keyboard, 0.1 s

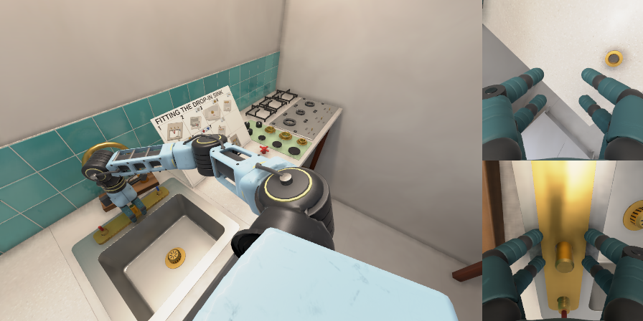R -379 556 348, -1 100 0, 80 0 -60, 44, tips 19 -29 131, 19 31 130, -19 31 130, -19 -29 131. L -465 397 -157, -42 89 15, 90 43 -3, 41, tips 19 29 131, 19 -29 131, -19 -28 131, -19 29 131. Base. Head -67 42. Camera 1453, 0 67 74, 100 0 0

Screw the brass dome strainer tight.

R> z3 thumb 0 -3 0 index 0 4 0 middle 0 3 0 ring 0 -4 0 L> d5 f5 w1 i2 q5 l1 x7 thumb 0 -1 0
